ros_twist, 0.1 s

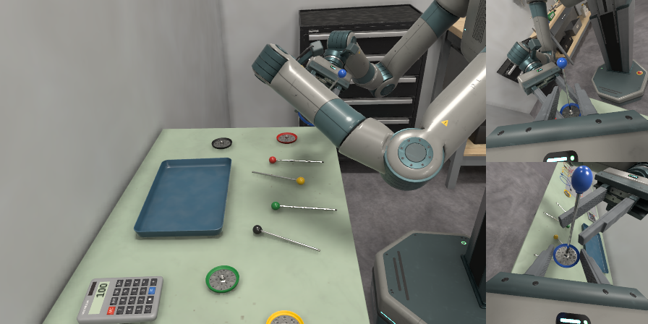R 545 136 143, 31 78 -55, 84 4 53, 66. L 508 147 209, -44 -72 -54, -59 68 -43, 40. Camera 508 1147 609, 20 -83 -52, -98 -19 -7

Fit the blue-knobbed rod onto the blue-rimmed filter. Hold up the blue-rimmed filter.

right_twist: {linear: {x: 0.000, y: 0.000, z: 0.000}, angular: {x: 0.00, y: 0.00, z: 0.00}}
right_gripper: {position: 0.056}
left_twist: {linear: {x: 0.004, y: 0.004, z: 0.000}, angular: {x: 0.00, y: 0.00, z: 0.00}}
left_gripper: {position: 0.040}
